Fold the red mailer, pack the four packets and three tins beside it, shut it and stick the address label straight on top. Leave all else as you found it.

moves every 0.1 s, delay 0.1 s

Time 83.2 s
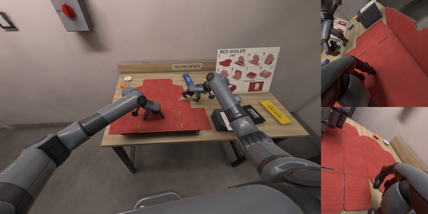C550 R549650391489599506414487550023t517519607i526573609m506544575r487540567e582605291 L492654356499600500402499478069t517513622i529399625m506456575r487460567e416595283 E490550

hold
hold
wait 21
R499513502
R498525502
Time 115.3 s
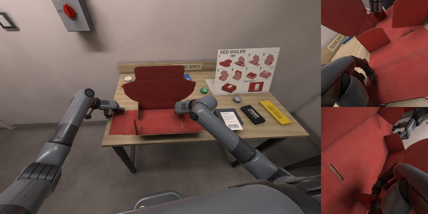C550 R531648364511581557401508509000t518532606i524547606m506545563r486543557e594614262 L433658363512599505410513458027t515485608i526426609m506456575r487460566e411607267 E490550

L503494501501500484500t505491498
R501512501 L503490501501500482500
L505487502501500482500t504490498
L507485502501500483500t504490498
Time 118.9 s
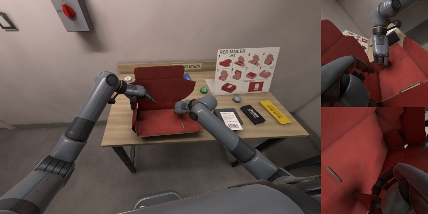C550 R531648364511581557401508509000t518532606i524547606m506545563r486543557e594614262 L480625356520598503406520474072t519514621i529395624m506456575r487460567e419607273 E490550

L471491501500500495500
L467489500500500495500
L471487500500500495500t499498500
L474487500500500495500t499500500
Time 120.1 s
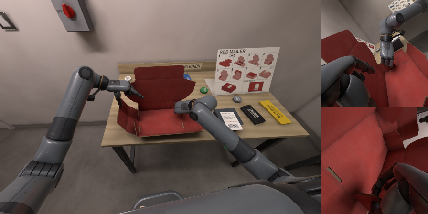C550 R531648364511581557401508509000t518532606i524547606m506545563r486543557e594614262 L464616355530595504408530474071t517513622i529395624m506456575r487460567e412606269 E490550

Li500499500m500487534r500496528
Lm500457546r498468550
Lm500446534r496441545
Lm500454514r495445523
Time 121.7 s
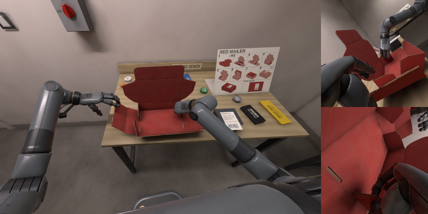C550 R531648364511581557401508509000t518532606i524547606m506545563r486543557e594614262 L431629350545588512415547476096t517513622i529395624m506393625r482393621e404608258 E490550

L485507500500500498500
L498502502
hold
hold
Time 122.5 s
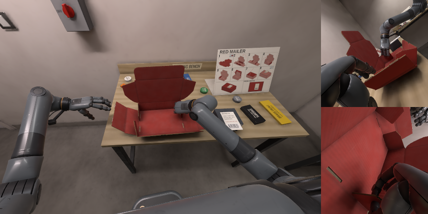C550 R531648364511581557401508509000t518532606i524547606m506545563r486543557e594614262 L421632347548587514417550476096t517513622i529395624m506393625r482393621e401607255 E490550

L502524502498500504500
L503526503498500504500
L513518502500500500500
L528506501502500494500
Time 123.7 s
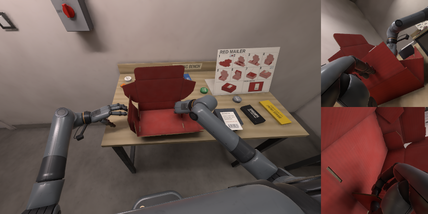C550 R531648364511581557401508509000t518532606i524547606m506545563r486543557e594614262 L447639342562574525434567466096t517513622i529396624m506393625r482393621e416621240 E490550

L516496492492490504500i500498499
L515495492491491505500i500498499
L515495493492491505500
L516495493492491506500
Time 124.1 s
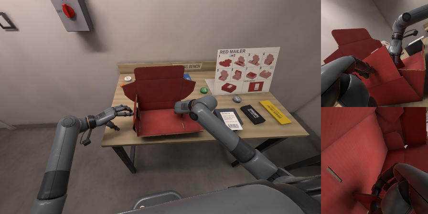C550 R531648364511581557401508509000t518532606i524547606m506545563r486543557e594614262 L454637338555579527438560450096t517513622i529395624m506393625r482393621e419623230 E490550

L516497492492491505500
L517499491493489503500
L518501491494488503500i500495498
L518501492494488503500
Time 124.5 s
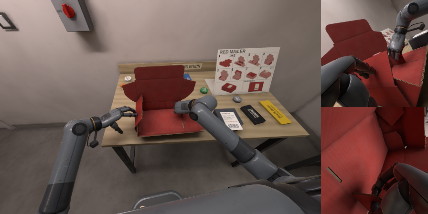C550 R531648364511581557401508509000t518532606i524547606m506545563r486543557e594614262 L460635333546585525443549434096t517513622i529395624m506393625r482393621e422624222 E490550

L518501492493488502500
L518501491493488502500
L517503493496487501500e523502483
L515505495500485498500e517499477
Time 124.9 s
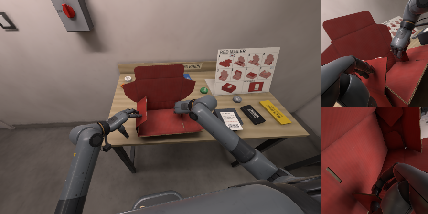C550 R531648364512581557401508509000t518532606i524547606m506545563r486543557e594614262 L467634329539589525456541420096t517513622i529393623m506393625r482393621e431626215 E490550

L514507496502484495500e515496473
L513508497503483494500i500498499e518494473
L514508497503483494500e524494475
L515508497503484494500e531493477
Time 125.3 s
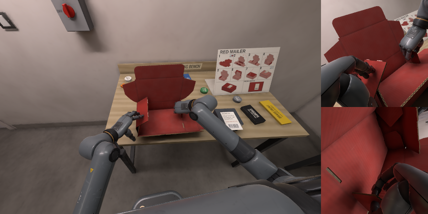C550 R531648364512581557401508509000t518532606i524547606m506545563r486543557e594614262 L472635327537585537481545413096t517513622i529393623m506393625r482393621e439624204 E490550

L513507506501487496500e528496492
L509506520499491499500e514504514
L506507532497495502500i500498499e497511532
L505508537495499504500e483513544
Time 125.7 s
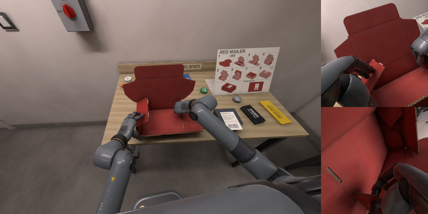C550 R531648364511581557401508509000t518532606i524547606m506545563r486543557e593614263 L475635330534582547503549413096t517513622i529393623m506393625r482393621e449623201 E490550

L506506530492502507500e478510543
L509505517490502510500i500498499e480506537
L511503508490502511500i500498499e483503532
L512502506489502511500t500498501e483501533
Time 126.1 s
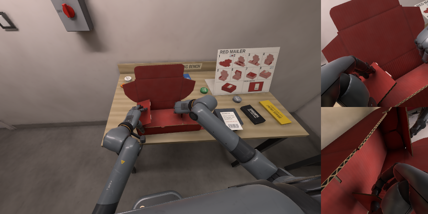C550 R531648364512581557401508509000t518532606i524547606m506545563r486543557e594614262 L478636340526588539499541409096t517514621i529394624m506393625r482393621e443627217 E490550

L513504506490501511500e485500534
L516507506492501511500m500501500e488499532
L518509505493501511500t500497501e491497531
L518510505493501511500i500496498e492496532
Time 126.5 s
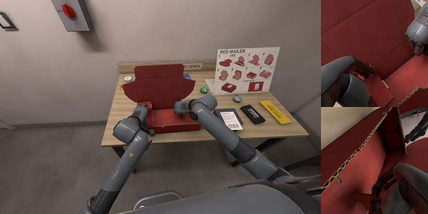C550 R531648364511581557401508509000t518532606i524547606m506545563r486543557e594614262 L484637341513595528492529405096t517514621i529396624m506392624r482393621e437627230 E490550

L513511504492502508500i500497499e490495530
L506512503490504504500t501498501i500498499m500503500e491495524
L499509501491508502500m500503501e489495514
L493506498494513502500t501497501
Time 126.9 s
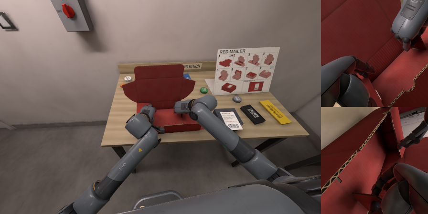C550 R531648364511581557401508509000t518532606i524547606m506545563r486543557e594614262 L489640341503598517486518403096t516514621i529395624m506392624r482393621e433625242 E490550

L489504497496517502500
L488503496496519501500m500501500
L489503495496518501500r500502501
L489503495496518501500t499501500r500503501
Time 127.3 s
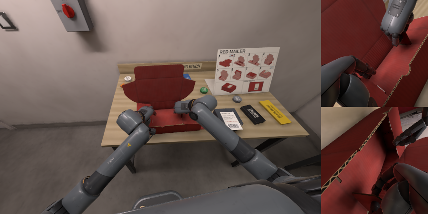C550 R531648364511581557401508509000t518532606i524547606m506545563r486543557e594614262 L486640339503599511464512408096t518511622i529398625m506393625r482391620e424623244 E490550

L490502495496518501500t499502499
L489501496497518501500
L489502500497517501500r500504501
L488503506497516501500
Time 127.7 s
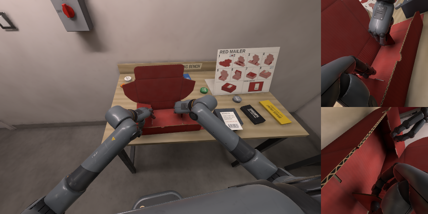C550 R531648364511581557401508509000t518532606i524547606m506545563r486543557e594614262 L482640336504600507440508421096t517513622i529398625m506392624r482392620e414619245 E490550

L488503510498515501500m500503501r500504502
L487503512498515501500
L488503512498515501500
L488504513498516501500
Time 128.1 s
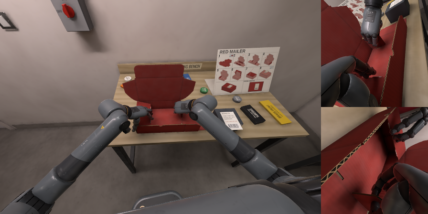C550 R531648364511581557401508509000t518532606i524547606m506545563r486543557e594614262 L477641338504600504423506437096t518513621i529398625m506393625r482393621e407613251 E490550

L490503510498512501500t497499500
hold
Lt497498500m500501500
Lr500503500
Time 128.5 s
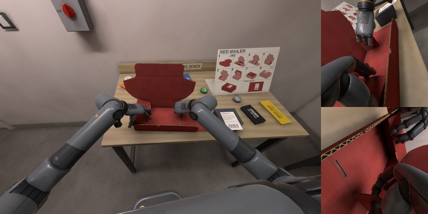C550 R531648364511581557401508509000t518532606i524547606m506545563r486543557e594614262 L474641341504600503414505450096t517514621i529398625m506393625r482393622e405609256 E490550

Lt498499500
L497503506499504500500t498500500
L492504509499511501500t498502499m500501500r500502500
L492503509499510501500
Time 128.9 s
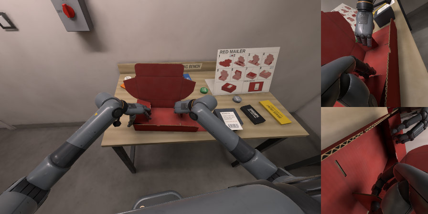C550 R531648364511581557401508509000t517532606i524547606m506545563r486543557e594614263 L473641342504600502411505454096t515514620i529398625m506393625r482394621e404609257 E490550

L495502506t501499501r500501500
Lt502497502m500501500
Lr500500501
Lt501495502i500499500r500502501
L499502505499501501500t501490502i500504500m500501500r501507500
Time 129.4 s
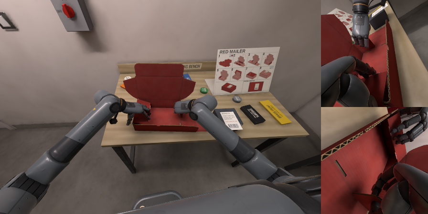C550 R530648364511581557401508509000t517532606i524547606m506545563r486543557e594614262 L472641343504600502408504461096t516513622i529398625m506392624r482394621e404607259 E490550

L499503508499504501500t500486501i499510500r501512500
L499504510500505501500t500487500i499511499r501512500
L499505510500505501500t500489500i499510500r501513500
L499504509499505501500t500488500i499511500r501513500
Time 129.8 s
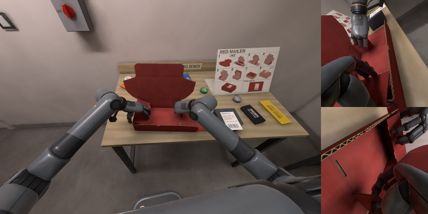C550 R530648364511581557401508509000t517532606i524547606m506545563r486543557e594614262 L472642344503600502406504466082t517499624i528407625m506393624r483402621e404606262 E490550

L498504509499505501500t500486500i499513500r501513500
L498504510499505501500t500484500i499511500r501513501
L499504510499505501500t500498500i500499500m500501500r500500501
L500504509499505501500t500494499i500499500m500503501r500497500
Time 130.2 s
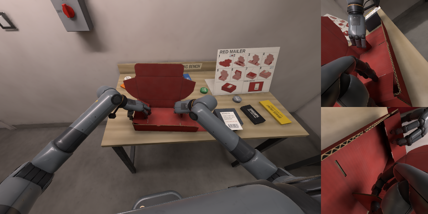C550 R530648364511581557401508509000t517532606i524547606m506545563r486543557e594614262 L471643347502600501403503474062t517486624i526421625m506393624r484414621e406604266 E490550

L501504509500506501500t500494499i500500499m500504501r500497500
L501504510500506501500r500501500
L501504510499505500500i500503500r500501500
L501504510499505500500
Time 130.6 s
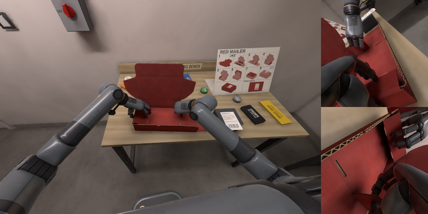C550 R531648364511581557401508509000t517532606i524547606m506545563r486543557e594614262 L471644351501600501401502483060t517484624i527419624m506396625r484412621e408602271 E490550

L501504510500506501500r500501500
L501504510500506501500i500503500m500501500
L500504510500506501500t500494499
L500504509500506501500i500503500
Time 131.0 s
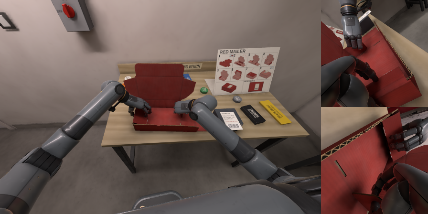C550 R531648364511581557401508509000t517532606i524547606m506545563r486543557e594614262 L472644354501600500400501491058t517483623i527420624m506397625r484413621e411600275 E490550

L500504509500505501500i500504500m500501500r500501500
L500504509500504501500t499494500i500505500
L499505507t499493500m500502500r500501500
L498506505500501501500t499492499i500505500m500502500r500501500
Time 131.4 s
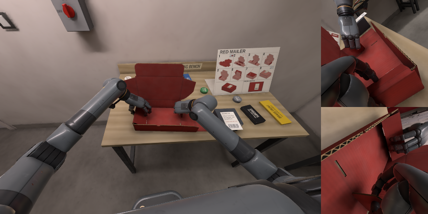C550 R531648364511581557401508509000t517532606i524547606m506545563r486543557e594614262 L471645356500600500400500499055t518481623i526421625m506398625r484414621e413598279 E490550

L497508505t500490498i500506499m500503500r500502500
L498508505500500502500t500490498i499508499m500503500
L499507505t500491499i499508499m500504500r500502500
L499507504t500491499i499508499m500504500r500502500
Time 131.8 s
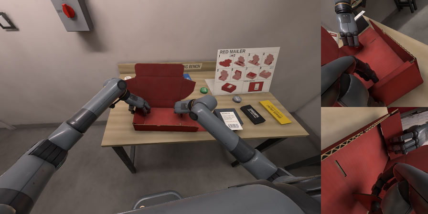C550 R531648364511581557401508509000t517532606i524547606m506545563r486543557e594614262 L470647357499600500400499500047t517476623i526424624m506401625r484415621e414597280 E490550

L498507504500500501500t500490498i500508499m500504500r500502500
L498508505t500488498i500508499m500504500r500502500
L499508505500501501500t501488497i500508499m500504500r500503500
L499507504t501488497i500508499m500504500
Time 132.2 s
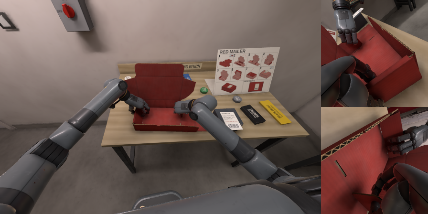C550 R531648364511581557401508509000t517532606i524547606m506545563r486543557e594614262 L469649358497600500400497500036t517471622i526430624m506406625r484418621e415597281 E490550

L499507504500500501500t501487496i500508498m500504499r500503499
L499508505t500487496i500508498m500504499r500503499
L500509505500500501500t500487496i499508498m500504499r500503500
L500508505t500487496i499509498m500504500r500503500
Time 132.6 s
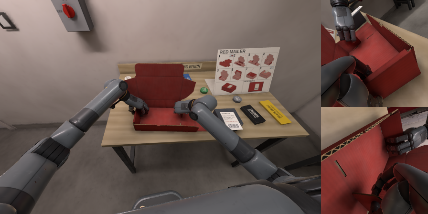C550 R531648364511581557401508509000t517532606i524547607m506545563r486543557e594614263 L468651359496600500400496501026t518465621i525435623m506411624r485421620e415597281 E490550

Lt500486496r500503500
L501505503499500501500t500485495i499510497m500503500r500503500
Lt500484495i499511497m500503500r500503500
Lt500483494i499513497r500503500
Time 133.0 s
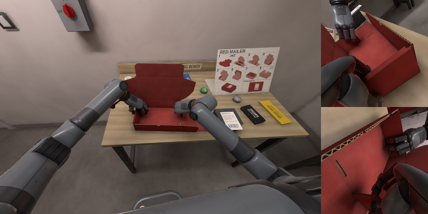C550 R531648365511581557401508509000t517532606i524547607m506545563r486543557e594614263 L468652360495600500400495501022t517464621i525436623m506415624r485425621e416597282 E490550

L501506503500500496500t501482494m500503500r500503500
L499506503500500489500t501480493i499515496r500503500
L499506503500500489500t501478492i499516495m500503500r500503500
Lt501478491i499518494m500503499r500504500
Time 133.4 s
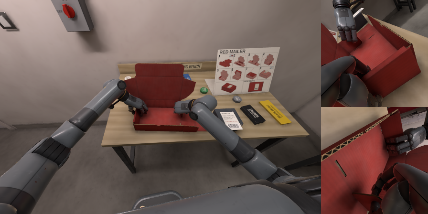C550 R531648365511581557401508509000t517532606i524547607m506545563r486543557e594614263 L467652360502600500400502501019t517463621i525436624m506419624r485429621e415597281 E490550

Lt501478491i498520493m500503499
hold
Lt502476490i499518493m500503500r500502500
Lt502476489i499517493
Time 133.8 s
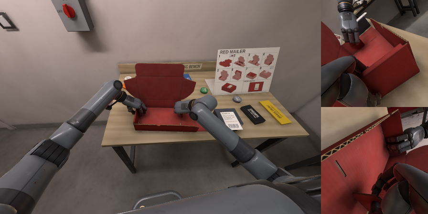C550 R531648364512581557401508509000t517532606i524547607m506545563r486543557e594614263 L467652360507600500400507501012t517459621i525440623m506422623r486432621e415598280 E490550

Rt503519491i499482485 Lm500502500
R501509500t501509497i499491494 Lt502475488i499518492r500498500
R501505500t500499500i500499500 Li499519492m500501500r500497500
R501503501i500501500 Lt503474487i498520492m500502500r500498500
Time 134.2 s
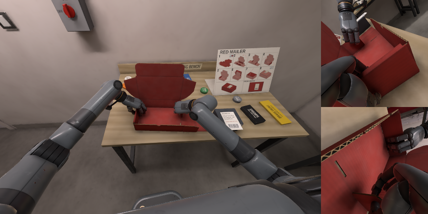C550 R531648364512582557401508509000t517532606i524547607m506545563r486543557e594614263 L467652360506600500400506501010t516459621i525440623m506424623r486433621e415598280 E490550

Rt501498500i500501500 Lt504472486i498522490m500503499r500505499
Rt500498500i500502500 Li498524489m500503499r500505499
R499501501t500497500i500503500 L501505499
R491499501500502500500t500491500i501514501m500500502r500498504 Lt504472486i498526489r500504499
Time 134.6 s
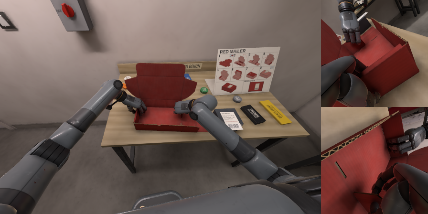C550 R531648363512582556401509509001t517529606i524549607m506545563r486543557e594613262 L467652360507600500400507501008t516457621i525439624m506427623r486434620e415598280 E490550

R479497500500506500500t501485501i502520501m500500506r500498506 L501505499500501500500
R472497499501502501500t501481503i502520501r500498507
R470498500503493503500t500484503m500500506r500499505
R472499505504487504500t500489502m500500505r500500504 L501506500
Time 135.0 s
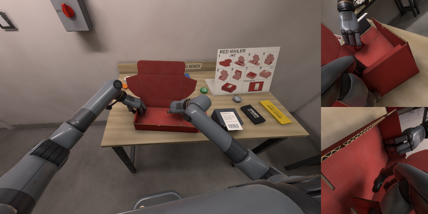C550 R524647363514582556401508513025t518514608i526568608m506545568r487541562e589616264 L467651360507600500400507501007t515457621i525438624m506428622r486435620e415598280 E490550

R474500511504485504500m500499505
R477500516503485504500t500500501e496494523
R481500520503485503500t499503500r500500501e496491526
R487500516502488503500t499505500m500500501e497492521
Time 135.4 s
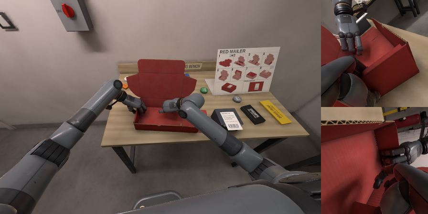C550 R512646367497579561400503492038t518504610i526573609m506544574r487541566e588614271 L467651360507600500400507501007t515457621i525438624m506428622r486435620e415598280 E490550

R495500508t499506500e499495510
Rt499505500
Rt499504500
Rt500503500
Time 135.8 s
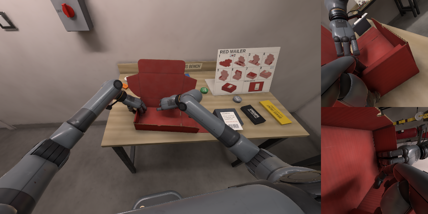C550 R508646371489578562402500482032t517510610i526573609m506544575r487541567e587612277 L467652360507600500400507501007t515457621i525438625m506428622r486434620e415598280 E490550

Rt500503500
R501497500t500497507i501508504 Lt505473486i498527487r500505499
R502486497500502499500t500491512i501513511
R503476493499505499500t501483512i501513515
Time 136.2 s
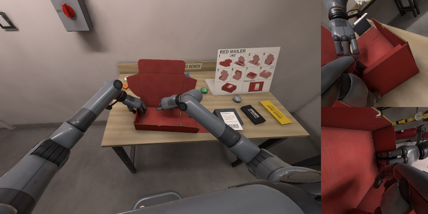C550 R508645371489578562402501482033t517511615i527578612m506544575r487541567e587612276 L467652360507600500400507501007t516457621i525438624m506428622r486435620e415598280 E490550

R501473490497506500500t501485507i501512511 Lr500502499
R496478489494505501500i500508505
R486487485490505503500t501498500
R478495481486505505500t499499500i500501500 Lt505474486r500505498
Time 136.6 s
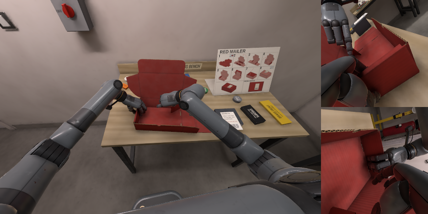C550 R508635367493580559401500489057t518495624i528593625m506544575r487541567e589612276 L467652360507600500400507501007t516457621i525438624m506428622r486434620e415598280 E490550

R474498479485504506500
R474499479484504506500t499501500
R475498479484505506500t499503500e482509499
R475498479485505507500t499504500
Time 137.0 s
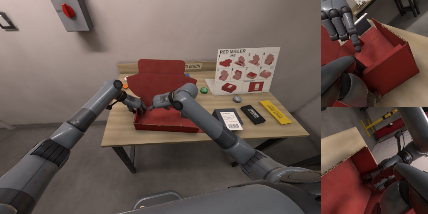C550 R496633356489592539401489499057t517495624i528594625m506544575r487541567e583614277 L467652360507600500400507501007t516457621i525439624m506428622r486435620e415598280 E490550

R474498478485504507500
R475499479484504506500
R475499479484504506500
R474501481486504506500
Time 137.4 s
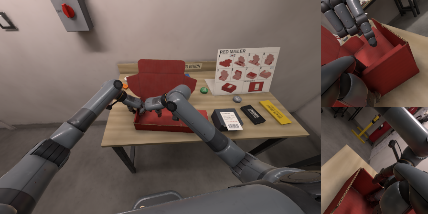C550 R485633345482597518402480509054t517498624i528594625m506544575r487541567e576618276 L467652360507600500400507501007t516457621i525439624m506428622r486435620e415598280 E490550

R473504485489503505500
R471507491492502503500
R468511496 Lt505475487r500505498
R471512500
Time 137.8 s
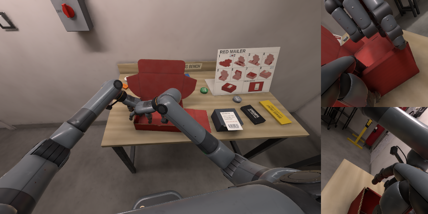C550 R473634339477597504404476516054t516498624i528594625m506544575r487541567e568620276 L467652360507600500400507501007t516457621i525439624m506428622r486435620e415598280 E490550

R483508501
hold
hold
hold
